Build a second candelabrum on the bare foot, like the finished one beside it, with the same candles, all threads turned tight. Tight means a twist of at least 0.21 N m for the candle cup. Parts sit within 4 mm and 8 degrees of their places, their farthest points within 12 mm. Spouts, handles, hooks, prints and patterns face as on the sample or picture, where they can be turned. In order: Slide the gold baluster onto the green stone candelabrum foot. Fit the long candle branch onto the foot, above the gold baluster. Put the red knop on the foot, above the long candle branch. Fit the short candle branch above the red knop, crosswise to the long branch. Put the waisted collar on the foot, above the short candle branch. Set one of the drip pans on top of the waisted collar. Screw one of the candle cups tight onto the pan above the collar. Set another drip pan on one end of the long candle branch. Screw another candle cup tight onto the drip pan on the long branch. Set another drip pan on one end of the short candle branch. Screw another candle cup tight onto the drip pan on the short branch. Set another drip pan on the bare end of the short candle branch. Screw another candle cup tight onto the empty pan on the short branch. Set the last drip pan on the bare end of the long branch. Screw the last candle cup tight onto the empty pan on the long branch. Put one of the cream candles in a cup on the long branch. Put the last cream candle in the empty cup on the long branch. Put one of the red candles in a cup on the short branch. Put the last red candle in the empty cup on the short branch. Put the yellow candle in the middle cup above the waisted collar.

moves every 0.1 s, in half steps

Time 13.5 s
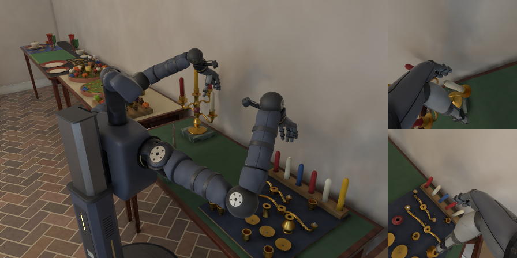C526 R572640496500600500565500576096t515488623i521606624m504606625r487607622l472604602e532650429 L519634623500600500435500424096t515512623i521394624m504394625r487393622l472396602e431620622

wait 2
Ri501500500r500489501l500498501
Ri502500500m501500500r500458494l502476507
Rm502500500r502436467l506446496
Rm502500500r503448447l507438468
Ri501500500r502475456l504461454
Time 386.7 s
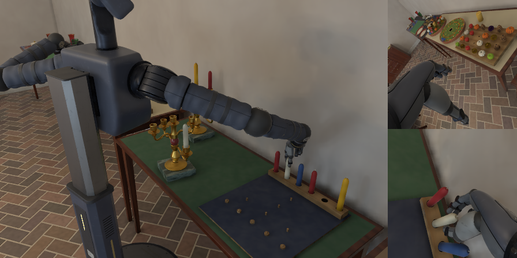C526 R601692545499600497518503598025t515525624i524565625m506565625r490540566l479539559e548608475 L340615641500600500519500402096t515512623i521394624m504394625r487393622l472396602e304591551

R500504500t500504500i500495500m500495500
Rt500504500i500495500m500495500
R500500500t500504500i500495500m500495500
Rt500505500i500494500m500495500
Rt499500500i500499500m500495500
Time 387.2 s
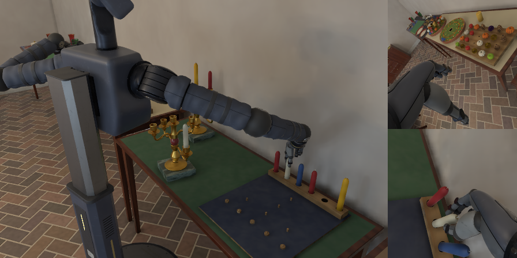C526 R602692545499600497518503598016t515528625i524559626m506559626r490540566l479539559e547608475 L340615641500600500519500402096t515512623i521394624m504394625r487393622l472396602e304591551

Rt500505499i499497499m500498499
Rt501512497i499495498m500497498r500501498l500500498
Rt501516495i499493497m500496497r500500497
Rt501512497i499495498l501500497
Rt501513497i498493498m499494498r500500497
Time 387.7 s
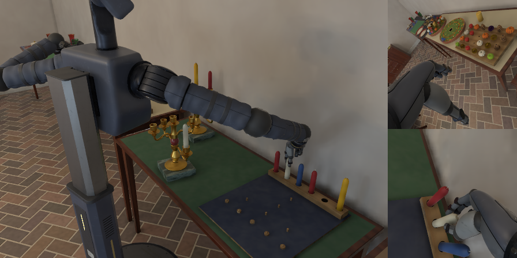C526 R602692545499600497518503598014t515530624i524559625m507559625r490540563l479539557e547608475 L340615641500600500519500402096t515512623i521394624m504394625r487393622l472396602e304591551

R499500498i498492498r500500497l501501498
Rl500500498
R500502500t501513496m500493497r500500497l500500498
Rt501514496l500500498
R500496500r500500497l500501498
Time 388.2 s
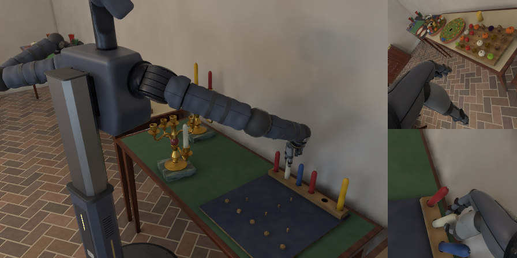C526 R601692545499600497518503598014t515530625i524559626m506558625r491540559l479540554e547608475 L340615641500600500519500402096t515512623i521394624m504394625r487393622l472396602e304591551

R500486500t501516495i498491497m500493497l500501498
R500470500r499501498l500501498
R499454498e507468481
R489440499l500501499e508456469
R471430503498500501500t501517495r500501499
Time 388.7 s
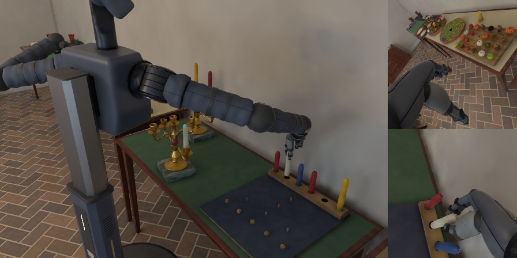C526 R600681545499600497518503598014t515530624i524559626m506558626r490541557l478541551e549602470 L340615641500600500519500402096t515512623i521394624m504394625r487393622l472396602e304591551

R450422506
R432414510498500501500m499492496r500502499
R419412513497500503500t502517495
R411412518498498504500
R407416527498498504500
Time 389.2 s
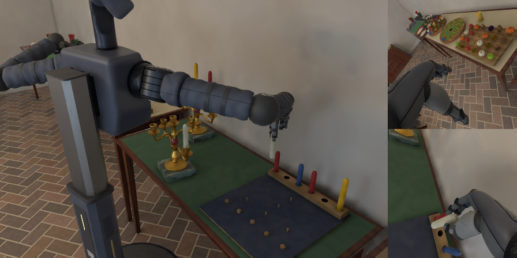C526 R580658548498600495518505598014t515530624i523559626m505558625r490543556l478542551e548589457 L340615641500600500519500402096t515512623i521394624m504394625r487393622l472396602e304591551

R405420534
R404424542497500503500
R405430549
R405436558e514484532
R405440565e519488550
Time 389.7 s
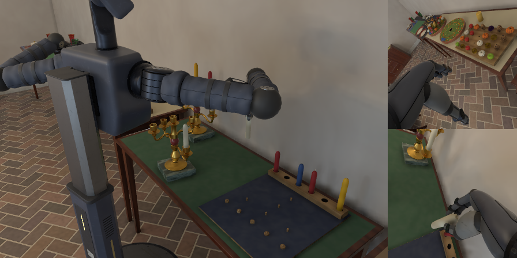C526 R554639560498600493517507598014t515530624i523559626m505558625r490543556l478542551e549585458 L340615641500600500519500402096t515512623i521394624m504394625r487393622l472396602e304591551

R406444569e520494564
R406450572500500500500e521496580
R408454573e518492592
R406460575e515492598
R402462573e509490603
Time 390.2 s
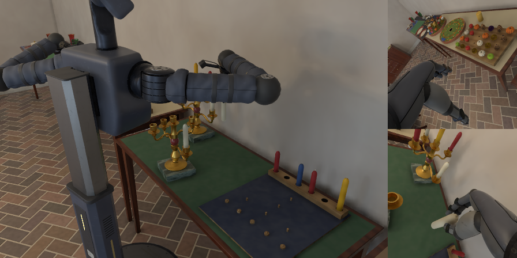C526 R528626579498600493517507598014t515530624i523559626m505558625r490543556l478542551e553583480 L340615641500600500519500402096t515512623i521394624m504394625r487393622l472396602e304591551

R399466570503500500500e500490608
R395472565e494488607
R392480561503500500500
R388490556503502500500
R384500552504502502500t500517495i499490497
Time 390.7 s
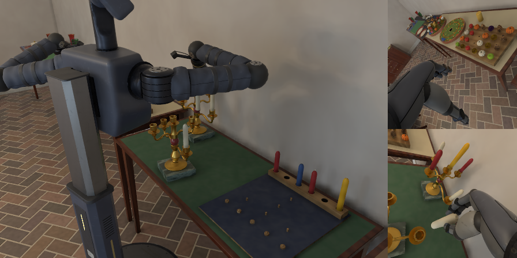C526 R498621596498600496518505598014t515530624i523559626m505558625r490543556l478542551e550580510 L340615641500600500519500402096t515512623i521394624m504394625r487393622l472396602e304592551

R383516547503500500500
R384528543e449506607
R388536538502500499500
R391542535
R405546531t502514496i498492497m501494497
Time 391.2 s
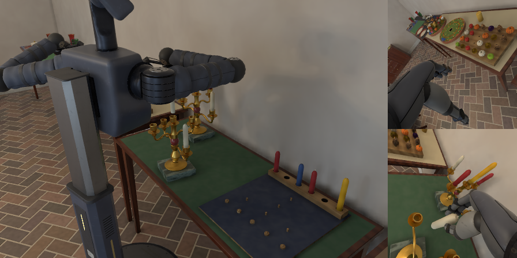C526 R468630606498600497518503598013t514530624i524558626m505558625r490543556l478542551e535583538 L340615641500600500519500402096t515512623i521394624m504394625r487393622l472396602e304592551

R426544524500500500500t502512497i498493498m501495498
R451536513t502514496i498493497m500494497
R473528505t502515496i498492497
R488518502502500499500
hold
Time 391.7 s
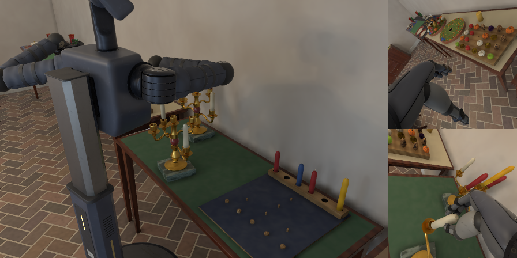C526 R458638609499600497518503598014t515530625i524559626m506558625r490543556l478542551e526589547 L340615641500600500519500402096t515512623i521394624m504394625r487393622l472396602e304592551

hold
hold
Rt502516495i498491497m500493497
hold
R501504502t502517495
R503510503501500504500
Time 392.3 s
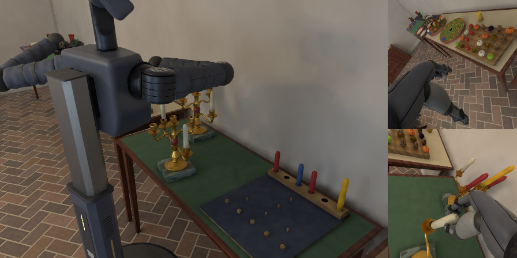C526 R458638609499600497518503598014t515530624i524559626m506558625r490543556l478542551e526589547 L340615641500600500519500402096t515512623i521394624m504394625r487393622l472396602e304592551

R503514503i498490496
R501510502
R500506500
R500508500
R500510500
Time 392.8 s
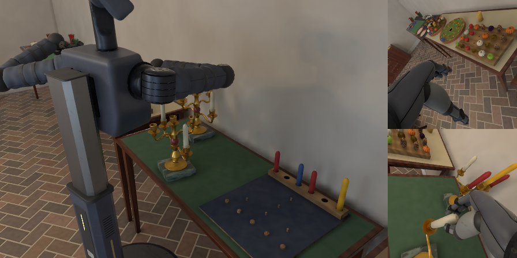C526 R458641610497600498518503598014t515530624i524559626m506558625r490543556l478542551e526592546 L340615641500600500519500402096t515512623i521394624m504394625r487393622l472396602e304592551

R500510500
hold
hold
R502510499502500499500t503520493i498489496m499491496
R500518500t505530488i497484494m499486494
R500526497t505531487i497483493m499486493
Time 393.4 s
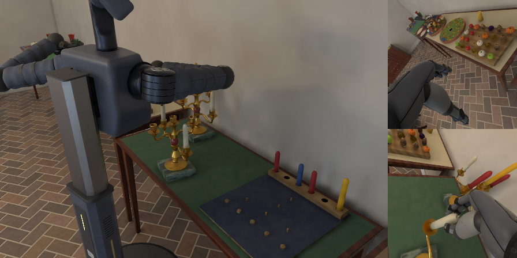C526 R458643610498600499518501598013t515531624i524559626m506558625r490543556l478542551e526593546 L340615641500600500519500402096t515512623i521394624m504394625r487393622l472396602e304592551

R500532497499500498500
R502532499
R500530500
R500522500
R502518499
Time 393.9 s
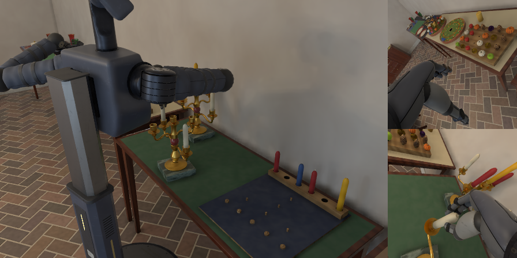C526 R458647610498600499518501598012t515532624i525559626m505558625r490543556l478542551e525595546 L340615641500600500519500402096t515512623i521394624m504394625r487393622l472396602e304592551

hold
hold
R502512499t501516495i498492497m500493497
R502506499t500501500i500500501m500500501
R503504500t500498500i500501500m500501500
Rt500497500i500502500m500503500
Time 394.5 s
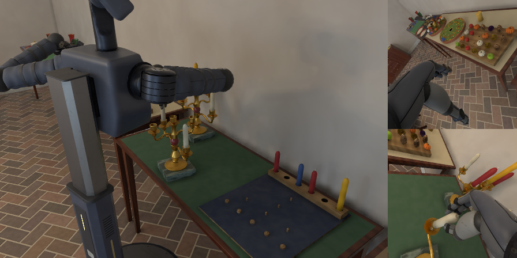C526 R458647610499600499518502598015t515529624i526560626m505559625r490543556l478542551e525595546 L340615641500600500519500402096t515512623i521394624m504394625r487393622l472396602e304592551

Rt500497499i500503499m500504499
Rt500496500i500507499m500507500r500499502l500499501
Rt500497500i499506499m501506500r500497503l500498504
Rt500500501i498504500r500498506l500499503
R500498500t500497500i498505500m501506500r500499504l501499505
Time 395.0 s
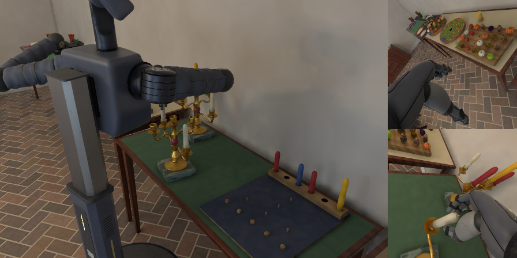C526 R458648610499600498518502598026t515526624i524567625m506566625r490540560l478540554e525596546 L340615641500600500519500402096t515512623i521394624m504394625r487393622l472396602e304592551

R500490500t500489500i499512500m500513500r500500503
R500478500i500512500r500500502l500500503e503480503
R499462498r500500502l500500502
R500448497r500500502l500500502
R509434492r500500502
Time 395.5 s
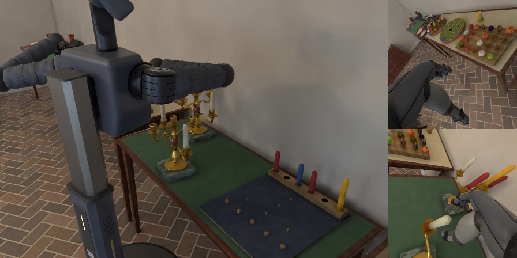C526 R458638609498600498518502598049t515515624i524579625m506579625r490540564l478540559e526591546 L340615641500600500519500402096t515512623i521394624m504394625r487393622l472396602e304592551

R525424484502502499500r500500502
R552424469502504499500
R576430454501506502500r500500501e559460437
R594446444500506503500e569466415
R606462439497506503500
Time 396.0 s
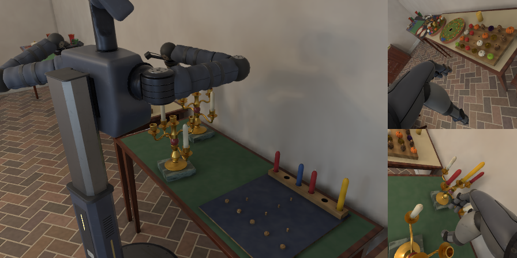C526 R477620599498600500523501597050t515514624i524579625m506579625r490540566l478540559e538581534 L340615641500600500519500402096t515512623i521394624m504394625r487393622l472396602e304592551

R611480442494504502500
R614494445493504504500
R615508447491502505500
R613516448490502506500e529504386
R612524447488502505500
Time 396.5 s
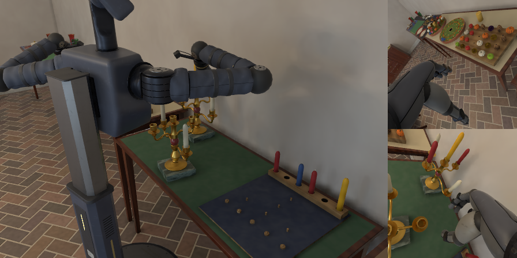C526 R508621584493599492525509596050t515514624i524579625m506579625r490540566l478540559e552582502 L340615641500600500519500402096t515512623i521394624m504394625r487393622l472396602e304592551

R612530447490500506500
R610534444491500505500
R608534442495500504500
R604536440497502503500
R603540439497502503500
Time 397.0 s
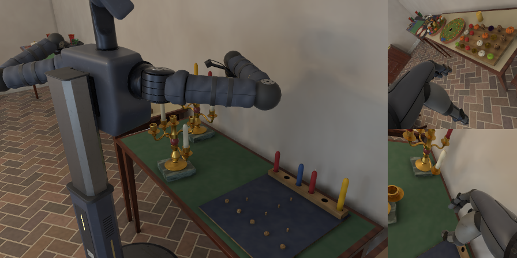C526 R537630569489598486525516595050t515514624i524579625m506579625r490540566l478540559e553585475 L340615641500600500519500402096t515512623i521394624m504394625r487393622l472396602e304591551

R602542437498502501500
R600544436500504500500
R599546437502504499500
R599548437502504496500
R599550437502506496500
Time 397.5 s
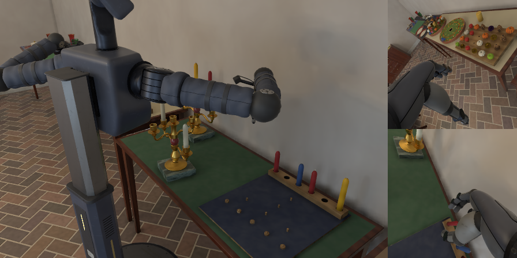C526 R564643552489599487529515595050t515514624i524579625m506579625r490540566l478540559e549587458 L340615641500600500519500402096t515512623i521394624m504394625r487393622l472396602e304591551

R597552438503508497500
R597552438503508495500
R596552437505506493500e493500482
R596554437505506493500e495500488
R596554440505508493500
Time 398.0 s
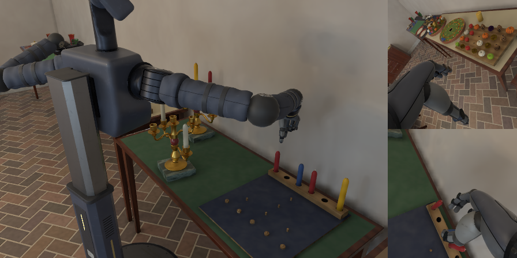C526 R591657536492599492535510593050t515514624i524579625m506579625r490540566l478540559e546588452 L340615641500600500519500402096t515512623i521394624m504394625r487393622l472396602e304592551

R593556439503508495500
R593558439503506495500
R588558443505506493500
R581556447503508492500
R563548457502506493500
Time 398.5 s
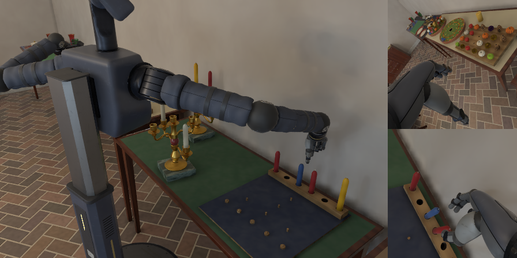C526 R615673521497600496542505591050t515514624i524579625m506579625r490540566l478540559e547595457 L340615641500600500519500402096t515512623i521394624m504394625r487393622l472396602e304592551

R545538470502504496500
R527526482
R513518491500500497500
R505508496
hold
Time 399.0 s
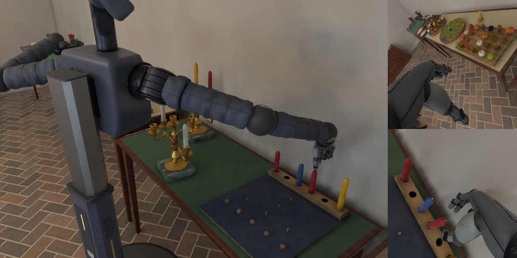C526 R620678517498600497543503590050t515514624i524579625m506579625r490540566l478540559e548600463 L340615641500600500519500402096t515512623i521394624m504394625r487393622l472396602e304592551

hold
hold
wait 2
R501500502
R501498502
hold
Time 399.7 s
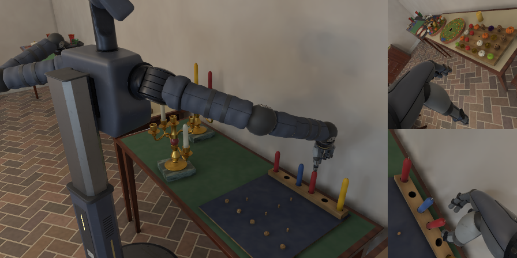C526 R620678518498600497543503590050t515514624i524579625m506579625r490540566l478540559e548600463 L340615641500600500519500402096t515512623i521394624m504394625r487393622l472396602e304592551

hold
hold
R500512500t500505500i500495500m501495500e501500510 Le505490496
R500524500
R498534501t500505500i500495500
R500538500t500504500i500495500m500495500
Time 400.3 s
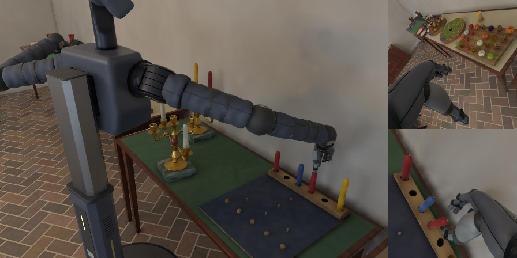C526 R620682518498600497543504590041t515519624i524575625m507574625r490540566l478540559e548602466 L340615641500600500519500402096t515512623i521394624m504394625r487393622l472396602e304591551

R500536500t500504500i500495500
R500536500i500495500m500495500
R500532500t500503500i500495500m500495500
R501524502t500503500i500495500
R500516500t500504500i500495500m500495500
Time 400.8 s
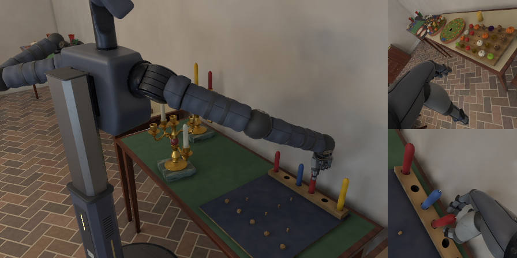C526 R620691518498600497543503590029t515523624i524567625m507567625r490540566l478540559e547608471 L340615641500600500519500402096t515512623i521394624m504394625r487393622l472396602e304591551

R498510501t500504500i500495500m500495500
Rt500504500i500495500m500495500
R500500500t500504500i500495500m500495500
Rt500504500i500495500m500495500
Rt500501500i500495500m500495500
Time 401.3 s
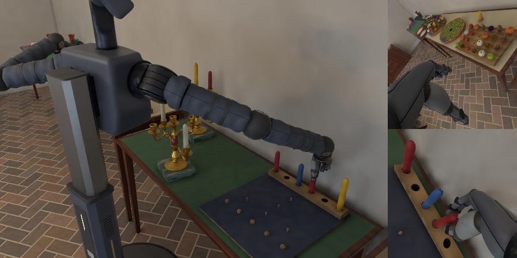C526 R620692518498600497543503590018t515528624i524561626m507560625r490540566l478540559e547609472 L340615641500600500519500402096t515512623i521394624m504394625r487393622l472396602e304591551

Rt500501500i499499500m500499500
Rt500508498i499497499m499498499r500500499
Rt501515496i499495498m499496498r500500497l501500498
R500492500t502518495i499493497m499494497
R500482500t502515496r500500497l501500497
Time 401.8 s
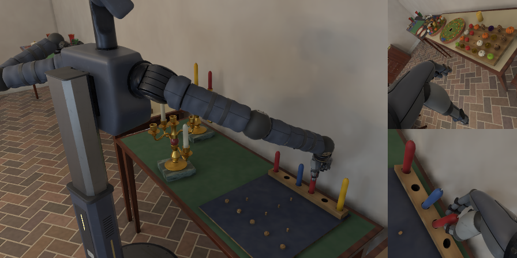C526 R620692518498600497543503590015t515530624i524560626m506559625r490540564l479540558e547609472 L340615641500600500519500402096t515512623i521394624m504394625r487393622l472396602e304591551

R502466499t502516496i498491497m500492497r500500497
R497454500l500500498
R490442501r500500497l500500498
R479432503498496501500i498490497l500500498
R463422506497490503500
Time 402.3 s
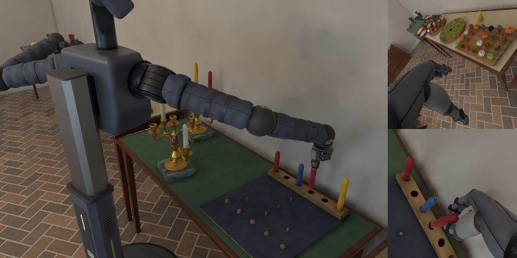C526 R618679518499600496542504591014t515530624i524560626m506559625r490540560l479540554e547600462 L340615641500600500519500402096t515512623i521394624m504394625r487393622l472396602e304591551

R444418508495486504500r500501497l500501498
R425414511494484505500
R415414514492482506500
R408418518494478508500r500501499l500501498
R404422524494478508500
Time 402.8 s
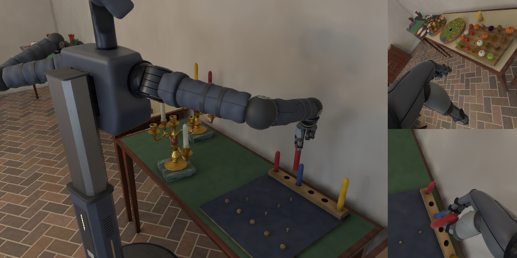C526 R598656521496599490527511596014t515530624i524559626m506559625r490541557l478541552e543586446 L340615641500600500519500402096t515512623i521394624m504394625r487393622l472396602e304591551

R403428528495476510500
R402430533496474511500r499501499
R400436540498474513500
R401440547499472514500
R403446556500470516500e517496523
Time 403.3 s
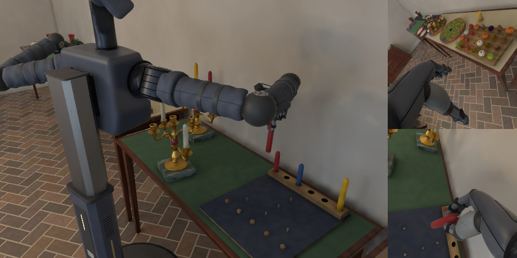C526 R571638529490598485503515599014t515530624i524559626m506559625r490542556l478542551e542582443 L340615641500600500519500402096t515512623i521394624m504394625r487393622l472396602e304591551

R404450560501468517500
R405450565503464516500
R405454568503462513500
R404456566505460509500
R400460561505458509500
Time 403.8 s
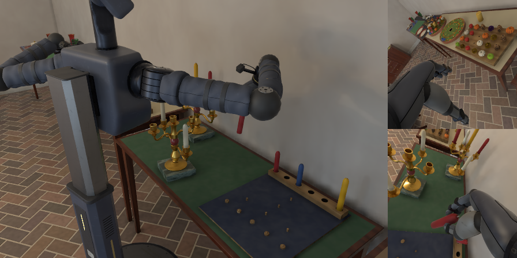C526 R545625546485597483469512594014t515530624i524559626m506559625r490542556l478542551e548584455 L340615641500600500519500402096t515512623i521394624m504394625r487393622l472396602e304591551

R394464554505460506500e522502560
R390470549507466502500
R386478542507470499500
R381484536507474499500
R380490529507478496500
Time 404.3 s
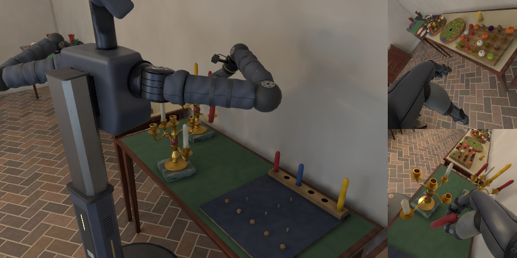C526 R515618558489598483440507580014t515530624i524559626m506559625r490542556l478542551e552585472 L340615641500600500519500402096t515512623i521394624m504394625r487393622l472396602e304591551

R378494523509482495500
R375498520509484495500e506498571
R375500517509486495500e502494582
R377504516509488495500e498496591
R378508514509488495500e490496603
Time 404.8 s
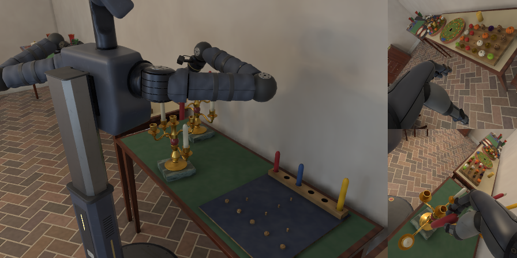C526 R481618563496599490429505571014t515530624i524559626m506559625r490542556l478542551e553585494 L340615641500600500519500402096t515512623i521394624m504394625r487393622l472396602e304591551

R383510513509490495500
R390512510509492495500
R409514507506494495500
R430514504505496496500
R457514502504498499500
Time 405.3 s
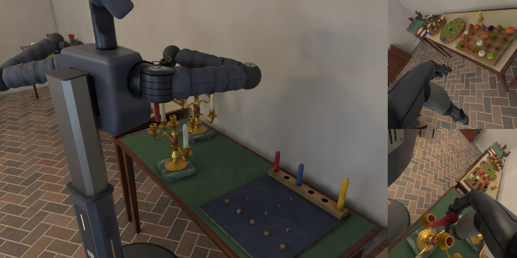C526 R455621566502600496425504566014t515530624i524559626m506559625r490542556l478542551e546584521 L340615642500600500519500402096t515512623i521394624m504394625r487393622l472396602e304591551

R477514501504498499500
R492508499
R499502498
hold
hold
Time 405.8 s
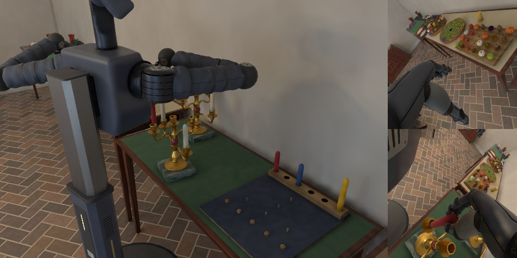C526 R452623566503600498424503565014t515530624i524559626m506559625r490542556l478542551e544585524 L340615641500600500519500402096t515512623i521394624m504394625r487393622l472396602e304591551

R498508501501500502500
R496514501503500503500
R497512500
R500508500
R500508500
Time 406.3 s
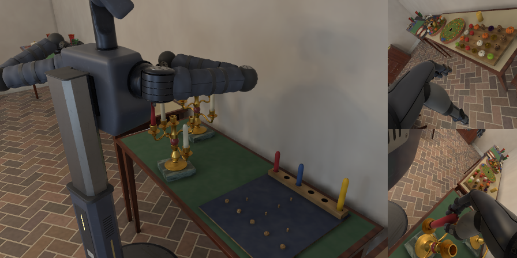C526 R451626566502600499424502565014t515530624i524559626m506559625r490542556l478542551e544588524 L340615641500600500519500402096t515512623i521394624m504394625r487393622l472396602e304591551

R500510500
R500510500
R500508500t501515495r500501500
hold
hold
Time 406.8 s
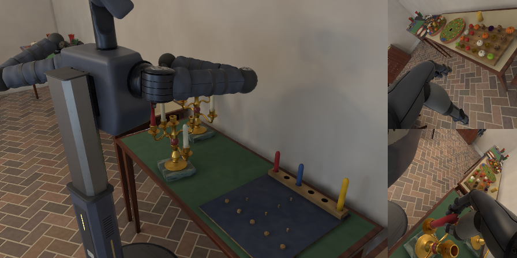C526 R451628566501600499424501565014t515530624i524559626m506559625r490543556l478542551e544589523 L340615641500600500519500402096t515512623i521394624m504394625r487393622l472396602e304591551

R500510500t502523492i497487495m500489495
R500516500502500499500t503530488i497484493m499486492
R502524499
R502530499m499486493
R502530499
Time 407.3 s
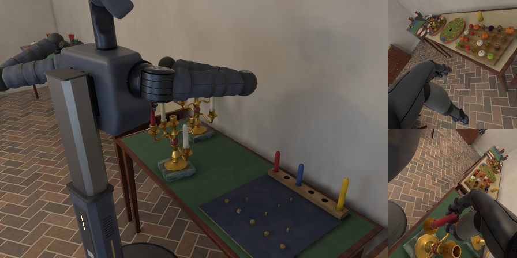C526 R451631566502600500424501565013t514531624i524558625m505558625r490543556l478542551e544591523 L340615641500600500519500402096t515512623i521394624m504394625r487393622l472396602e304591551

R502528499
R502522499
hold
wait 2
R503510500t503523492i497489496m500490495
R503504500t501508498i499496499m500496499
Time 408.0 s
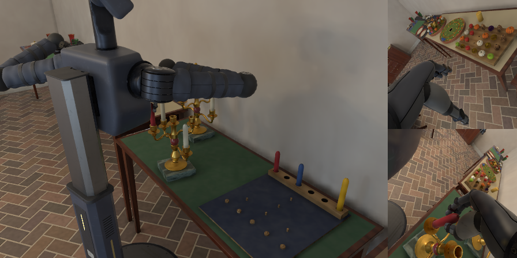C526 R451633566502600501424501565013t514531624i525559625m506558625r490543556l478542551e544593523 L340615641500600500519500402096t515512623i521394624m504394625r487393622l472396602e304591551

Rt500499500i500501500m500501500
Rt500498500i500501500m500502500
R502504499t500497500i500503500m500503500
Rt500496500i500504500m500504500
hold
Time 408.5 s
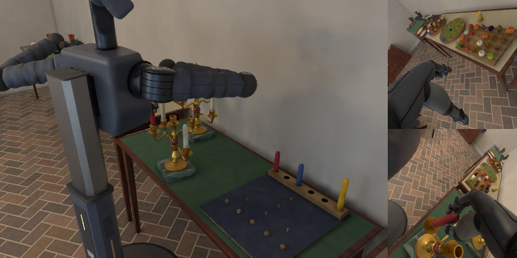C526 R451633566502600500424501565020t514527624i525562625m506562625r490543556l478542551e544593523 L340615641500600500519500402096t515512623i521394624m504394625r487393622l472396602e304591551

Rt500499500i500503500m500503500
R500498500t500499500i500505500m500506500r500498503l500499501
R500490500t501491500i499513500m500514500r500498506l501498505
R500478500t501489500i499514500m500514500r500499505l500498504
R500462500r500500503
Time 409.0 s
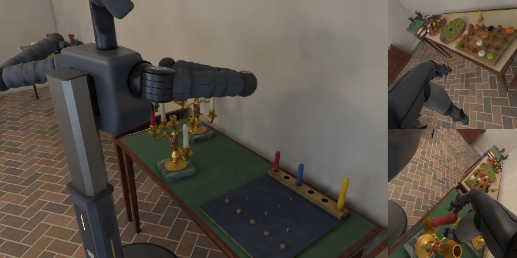C526 R451631566502600500424501565041t515519624i524575626m506575625r490541561l478540555e544591523 L340615641500600500519500402096t515512623i521394624m504394625r487393622l472396602e304591551

R503450500r500500502l500499505
R517436504500500503500m500502500r500500502
R536430509500500506500r500500502
R571440513499502511500r500500502
R602456518497504515500r500500502
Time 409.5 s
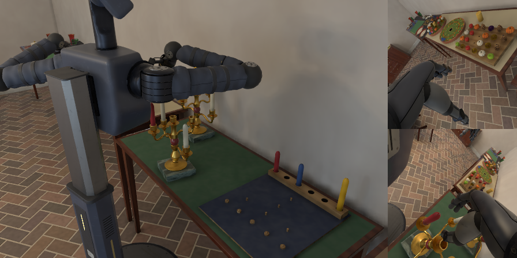C526 R459615568498600500424498565050t515514624i524579625m506580625r490541564l478539559e548583515 L339616642500600500519500402096t515512623i521394624m504394625r487393622l472396602e304591551

R623474521497504518500
R629492522499506517500
R627508520500508516500r500499501
R625516517500510513500e505520422
R625524511502514509500e502512428
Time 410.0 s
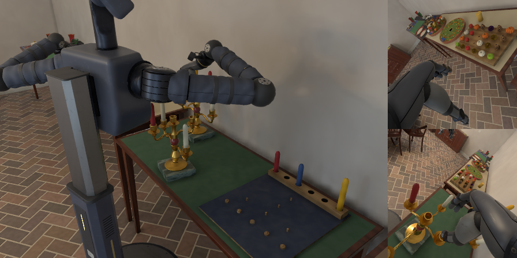C526 R492613574482598499430488570050t515514624i524579625m506580625r490540566l478539559e553589490 L340615641500600500519500402096t515512623i521394624m504394625r487393622l472396602e304591551

R625532504504518505500
R618542494506522500500
R615548487505528493500
R609556480502530487500
R604564480498528486500
